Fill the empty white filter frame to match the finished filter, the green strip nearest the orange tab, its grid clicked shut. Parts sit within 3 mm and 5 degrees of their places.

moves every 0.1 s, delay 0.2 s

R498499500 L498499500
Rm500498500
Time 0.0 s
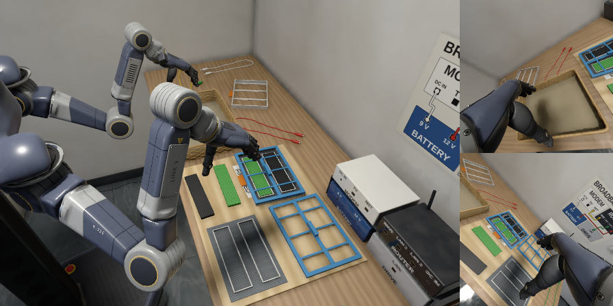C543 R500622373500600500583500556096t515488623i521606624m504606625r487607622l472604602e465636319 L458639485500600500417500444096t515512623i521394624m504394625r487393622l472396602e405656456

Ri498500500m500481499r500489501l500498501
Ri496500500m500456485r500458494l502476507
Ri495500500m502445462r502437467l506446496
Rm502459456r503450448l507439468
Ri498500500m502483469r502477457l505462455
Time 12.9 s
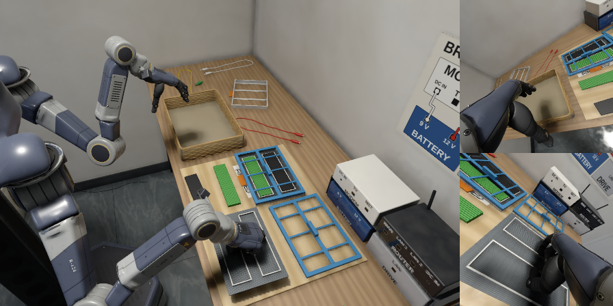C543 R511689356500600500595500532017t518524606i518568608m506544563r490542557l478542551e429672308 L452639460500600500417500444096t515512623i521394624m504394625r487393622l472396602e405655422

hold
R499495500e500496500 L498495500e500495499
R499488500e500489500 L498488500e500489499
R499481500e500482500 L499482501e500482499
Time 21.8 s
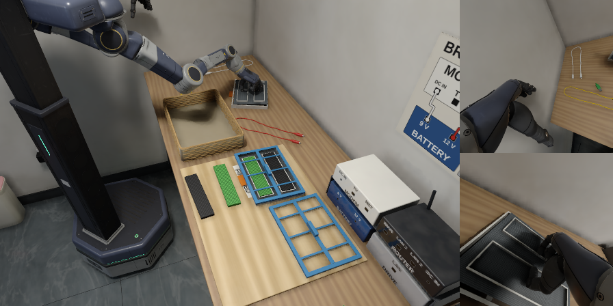C543 R527696570502600498600497494018t517524607i518568608m506545562r490543556l478542551e461640503 L401611605500600500453500412096t515512623i521394624m504394625r487393622l472396602e377627550

R497503500502500502500
R499505499503500503500
R500507498
R500508498500500501500t499504498i500495498
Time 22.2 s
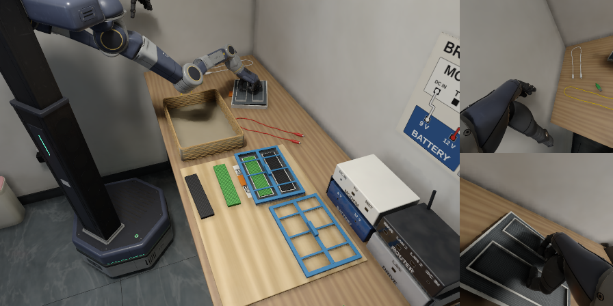C543 R526697572501600500600499493018t518524607i518568608m506545562r490543556l478542551e460640504 L401611606500600500453500412096t515512623i521394624m504394625r487393622l472396602e377627550

R499505500t500501500i500498500
Rt500499500i500501500
Rt500497500i500502500
R498500499t500496501i500503500
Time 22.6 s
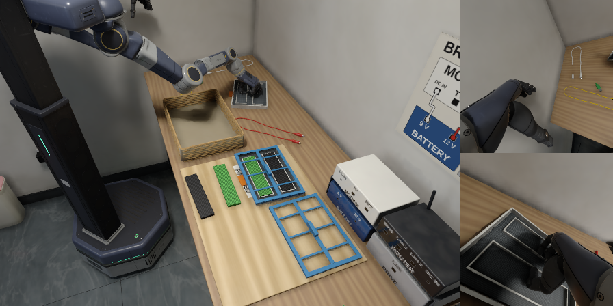C543 R526700571499600501600501493018t517524607i517569607m506545562r490543556l478542551e460641504 L401611605500600500453500412096t515512623i521394624m504394625r487393622l472396602e377627550

Rt500496500i500504500
hold
Ri500503500
R499497499
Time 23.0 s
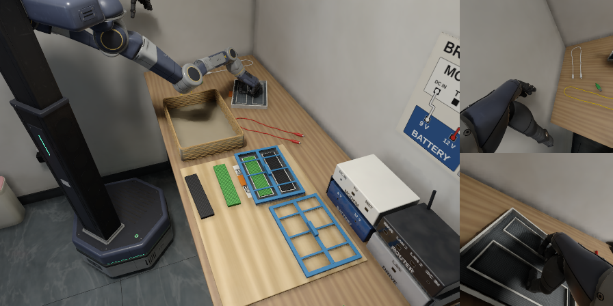C543 R526700571499600501600501493023t517521607i517571607m506545562r490543556l478542551e460641504 L401611605500600500453500412096t515512623i521394624m504394625r487393622l472396602e377627550

R499488499
R499478500500500499500m500499503r500499502l500499501
R499474500m500499506r500500504l501497503
R499477500499500499500t499501500r500498506l501498505
